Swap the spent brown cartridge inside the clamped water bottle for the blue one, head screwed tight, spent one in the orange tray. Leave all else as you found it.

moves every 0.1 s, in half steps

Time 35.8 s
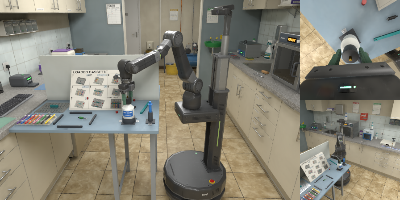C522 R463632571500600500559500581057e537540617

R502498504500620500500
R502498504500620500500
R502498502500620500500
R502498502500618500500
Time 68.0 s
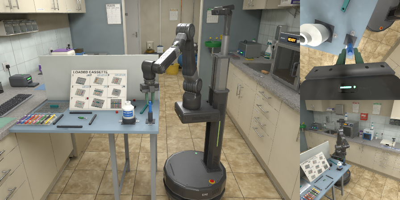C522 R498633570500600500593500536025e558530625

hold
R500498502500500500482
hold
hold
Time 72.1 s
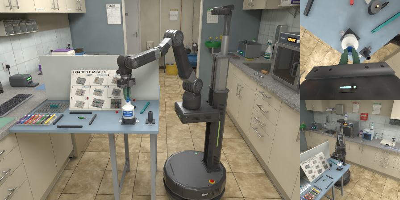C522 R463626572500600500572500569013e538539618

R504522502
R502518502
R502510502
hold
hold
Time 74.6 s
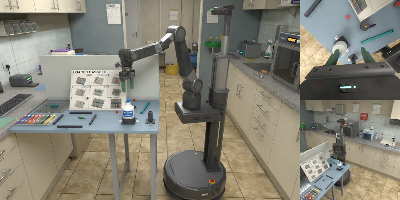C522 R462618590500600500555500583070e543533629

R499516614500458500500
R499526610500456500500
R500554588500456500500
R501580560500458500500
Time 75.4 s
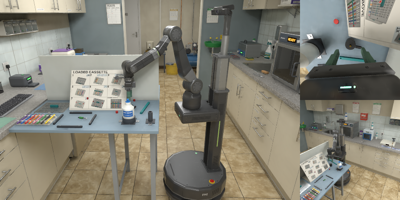C522 R462644616500600500503500600070e538534636

R502520502
hold
hold
hold
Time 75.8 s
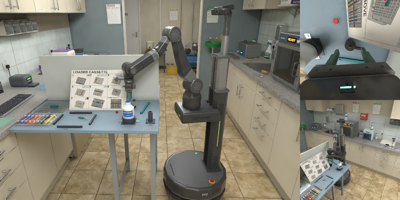C522 R462645616500600500502500600070e536534635

R502498500
hold
R502498500
R502498498
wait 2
R502500502
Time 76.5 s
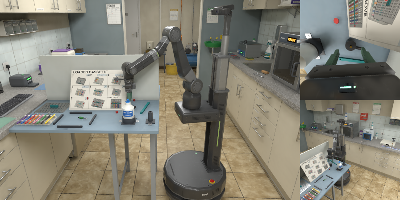C522 R462645616500600500502500600070e536535635

hold
R502508502500502500500
R502524504500506502500
R504538506500508502500
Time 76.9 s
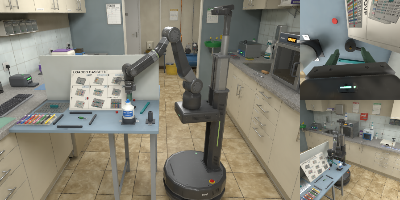C522 R462649616500600500505500600070e535535634

R502542504
R502546502500502500500
R502546500
R502544500
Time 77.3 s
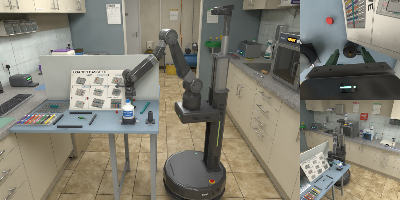C522 R462659616500600500506500600070e530538632

R502540502
R502528502
hold
R502500500
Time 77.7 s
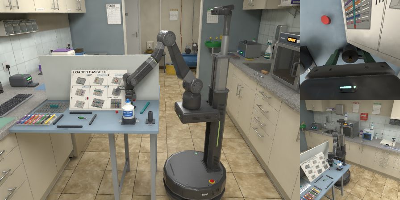C522 R462664617500600500506500600070e527541630

R502498500500500500465
hold
hold
R502498502
hold
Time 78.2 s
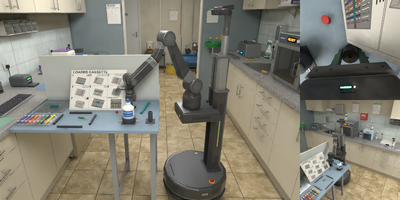C522 R462664617500600500506500600044e527541630

hold
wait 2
R502480500500500500490
R502456500
R502428502
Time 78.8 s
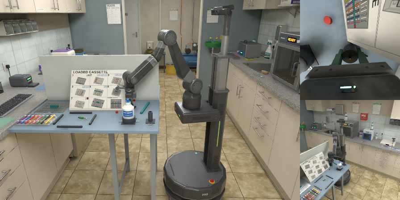C522 R462660616500600500506500600043e529539631

R502406500500498500500
R500390492500492500500
R501384482500486500500
R501384472500480500500
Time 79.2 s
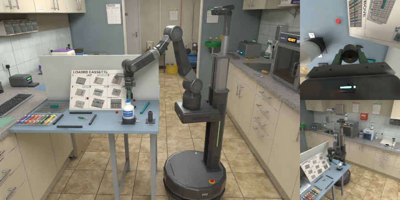C522 R462641615499600500502500600043e540533636

R502388462500476500500
R503406438500470498500
R504432412500466498500
R505464392500464500500
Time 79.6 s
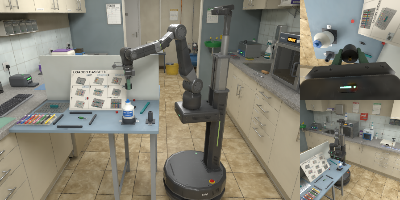C522 R462617601500600500479500598043e544531634

R505488386498464500500
R505500392498468500500
R504502406498472500500
R505502430498480500500
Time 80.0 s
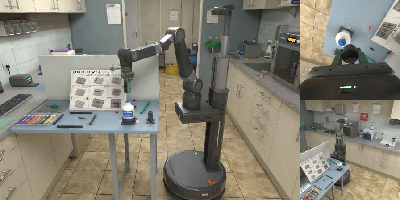C522 R463616578500600500456500590043e541536623

R504500456498486500500
R503498480
R502498496
hold
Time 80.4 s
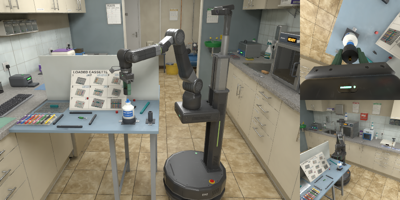C522 R463616571500600499450500587043e540538620

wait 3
R502498504
R502498506
hold
hold
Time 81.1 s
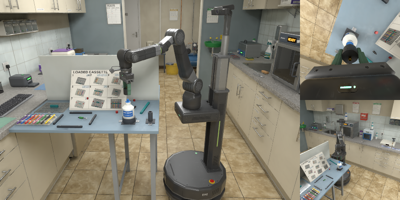C522 R463617572500600499450501587043e540537620

hold
R504518502
R504536502502500500500
R502546502
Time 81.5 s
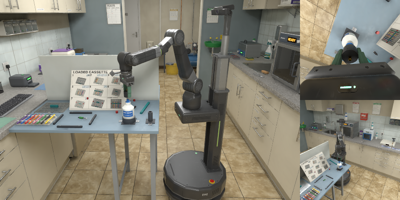C522 R463621572500600500450500587043e539538619

R502544502
R502534502
R504522502
R502516502
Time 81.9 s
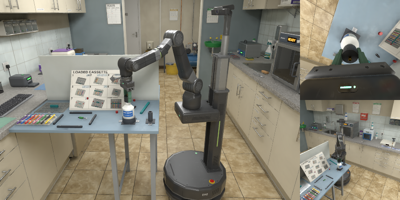C522 R463629572500600500450500587043e538539618

R502514502
R502508502
hold
hold
R502502502500550500500
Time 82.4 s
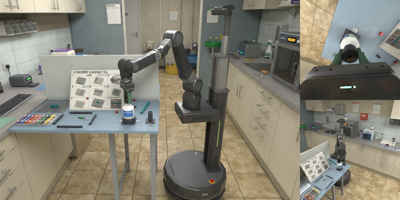C522 R463631572500600500450500587043e537540617

R502502502500600500500
R502502502500618500500
R502502502500620500500
R502502502500622500500
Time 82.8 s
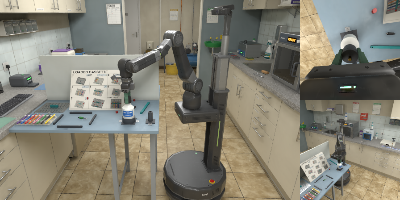C522 R463631572500600500517500599043e537540617

R502502502500622500500
R502502502500622500500
R502502502500620500500
R502502502500620500500
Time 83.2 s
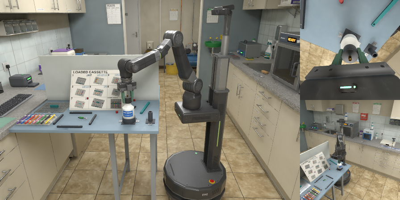C522 R463631571500600500592500538043e537540617

R502502502500622500500
R502502502500622500500
R502502502500622500500
R502502502500620500500
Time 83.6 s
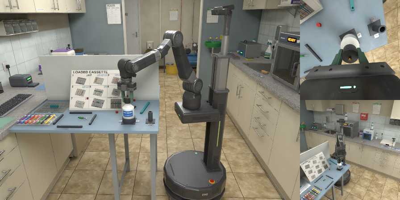C522 R463631571500600500587500451043e537540617

R502502502500620500500
R502502502500622500500
R502502502500622500500
R502502502500622500500
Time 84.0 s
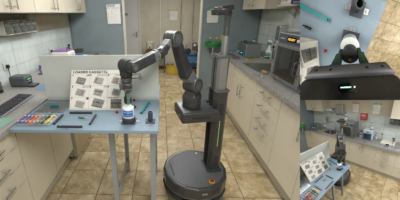C522 R463631572500600500527500404043e537540617

R502502502500620500500
R502502502500620500500
R502502502500622500500
R502502502500622500500
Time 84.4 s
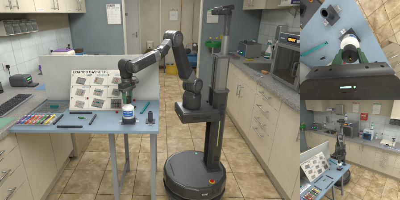C522 R463631572500600500433500426043e537540617

R502502502500620500500
R502502502500620500500
R502502502500622500500
R502502502500622500500
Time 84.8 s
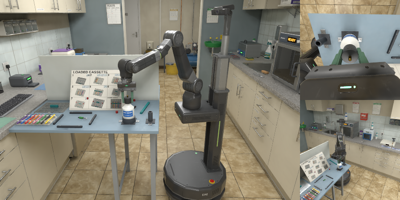C522 R463631572500600500400500506043e537540617

R502502502500614500500
R502502502500572500500
hold
hold
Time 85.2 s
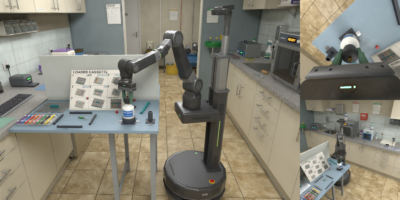C522 R463631572500600500418500557043e537540617

hold
R502502502500502500513
hold
hold
hold
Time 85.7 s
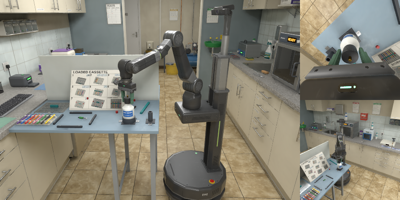C522 R463632572500600500418500557057e537540617

hold
hold
R502494502500450500500
R502494502500400500500
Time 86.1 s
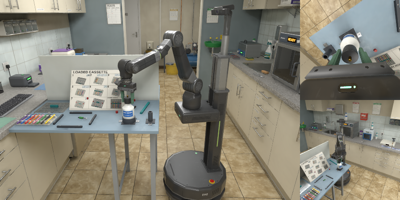C522 R463632572500600501411500545056e537540617

R502494502498382500500
R502496502498380500500
R502498502500380500500
R502498502500380500500
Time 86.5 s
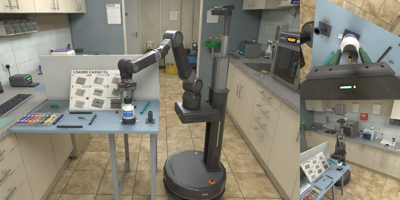C522 R463631572500600500409500458056e537540617

R502498502500380500500
R502498504500382500500
R504498502500382500500
R502498502500380500500
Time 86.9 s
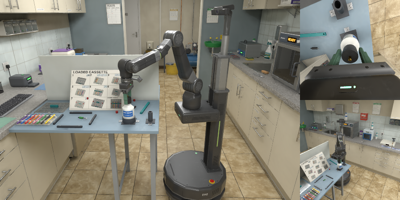C522 R463631571500600500487500401056e537540617

R502498502500380500500
R502498504500380500500
R502498502500380500500
R502498502500380500500
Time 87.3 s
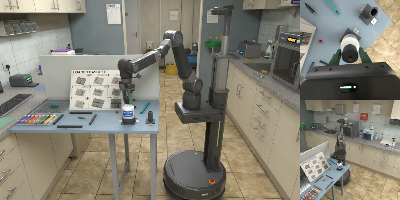C522 R463631572500600500561500421056e537540617

R502498502500382500500
R502498504500382500500
R502498504500380500500
R504498502500380500500
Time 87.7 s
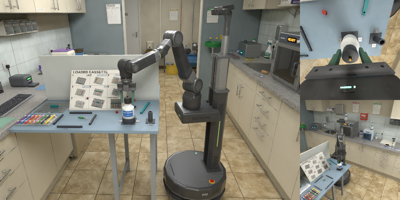C522 R463631572500600500600500509056e537540617

R502498502500380500500
R502498502500380500500
R502498502500380500500
R502498502500380500500
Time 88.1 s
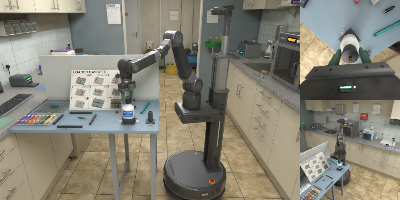C522 R463631572500600501563499577056e537540617

R502498502498382500500
R502498502498382500500
R502498504500380500500
R502498502500388500478
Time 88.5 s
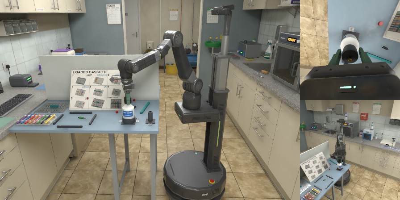C522 R463631572500600501469499595056e537540617

R502498502500430500500
hold
hold
hold
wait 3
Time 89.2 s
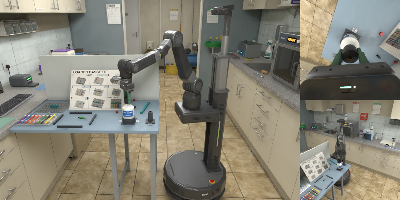C522 R463631572500600501451499587044e537540617

R502498502498548500500
R502498502498598502500
R502498502500618502500
R504498502500620500500
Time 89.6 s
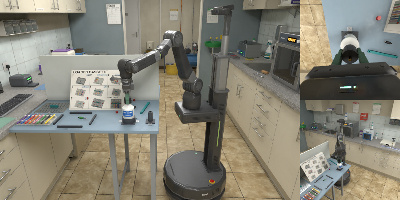C522 R463631572500600501506499600044e537540617

R502498502500620502500
R502498502500620502500
R502498502500620500500
R502498502500620500500
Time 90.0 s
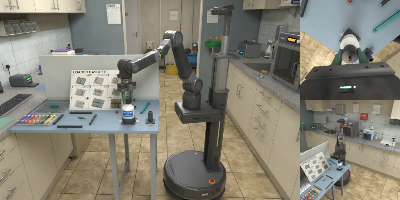C522 R463631572501600500582499557044e537540617

R502498502500620500500
R502498502500620500500
R502498502500618500500
R502498502502618500500
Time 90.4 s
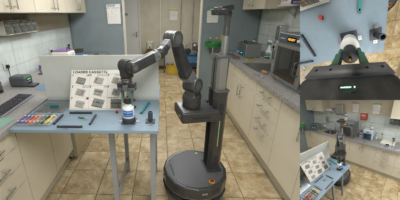C522 R463631572500600500598499482044e537540617

R502498502502620500500
R502498502500620500500
R502498502500620500500
R502498502500620500500
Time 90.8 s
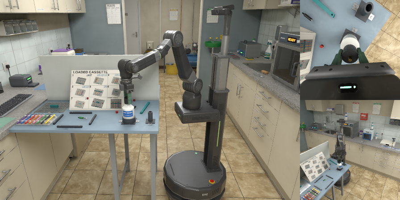C522 R463632572500600499548499412044e537540617

R502498502500620500500
R502498502500620500500
R502498502500620500500
R502498502500620500500
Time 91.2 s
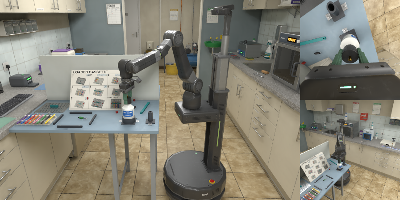C522 R463632572500600500451499413044e537540617

R502498502500620500500
R502498502500618500500
R502498502500618500500
R502498502500620500500
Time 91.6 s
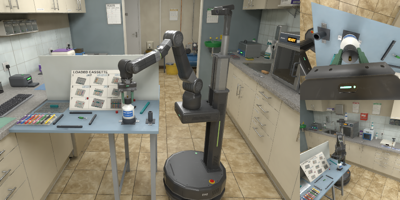C522 R463632572499600500404499473044e537540617

R502498502500620500500
R502498502500612500513
R502498502500570500500
R502498502500526500500
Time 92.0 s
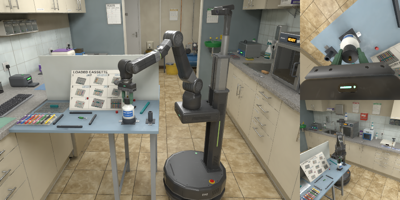C522 R463632572500600500417499555044e537540617

hold
hold
hold
hold
hold
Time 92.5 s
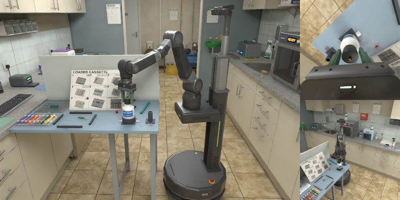C522 R463632571500600501418499557057e537540617

R504498504498450500500
R504498504498400500500
R502498502500382500500
R502498502500380500500
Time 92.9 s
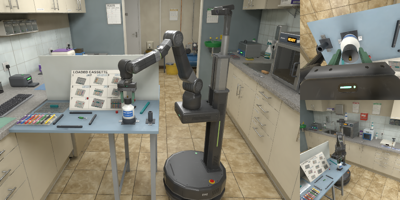C522 R463632572500600500400500502057e537540617

R502498502500380500500
R502496502500380500500
R502498502500380500500
R502498502500380500500
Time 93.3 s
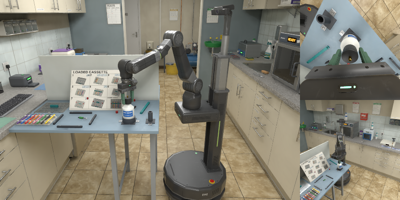C522 R463632572500600500437500423057e537540617

R502498502500380500500
R502498502500382500500
R502498502500382500500
R502498504500380500500
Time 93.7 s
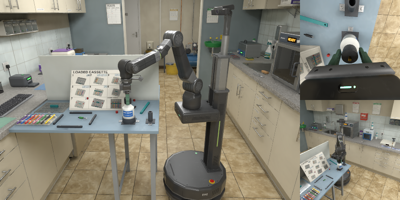C522 R463632571500600500510500400057e537540617

R502498504500380500500
R502498502500380500500
R502498502500380500500
R502498502500380500500
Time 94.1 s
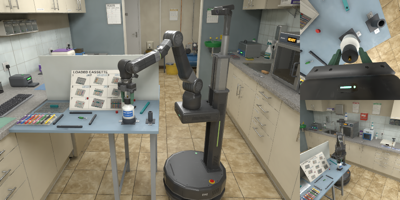C522 R463632572500600500590500456057e537540617

R502498502500382500500
R502498502500382500500
R504498504500380500500
R504498504500380500500
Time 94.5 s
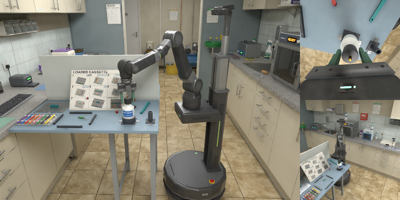C522 R463632572500600500591500542057e537540617

R502498502500380500500
R502498502500380500500
R502498502500380500500
R502496502498382500500
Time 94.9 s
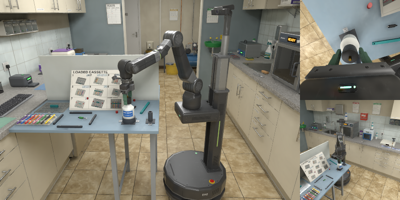C522 R463632572500600501523499597057e537540617

R502498502498382500500
R502498504500388500478
R502498502500430500500
R502498502500476500500
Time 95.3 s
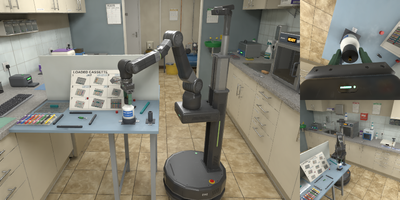C522 R463632572500600501451500587057e537540617

hold
hold
hold
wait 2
R502498502500550500500
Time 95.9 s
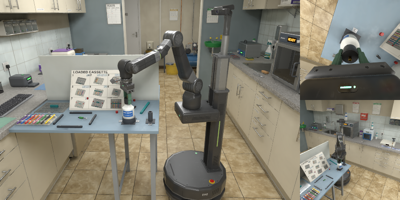C522 R463632572500600501454500589044e537540617

R502498502500600502500
R502498502500618502500
R502498502500618500500
R502498502500618500500
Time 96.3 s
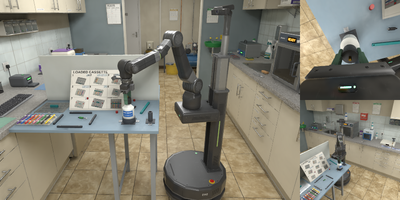C522 R463632572501600500528500596044e537540617

R502498502500620502500
R502498502500620500500
R502498502500620500500
R502498502500620500500
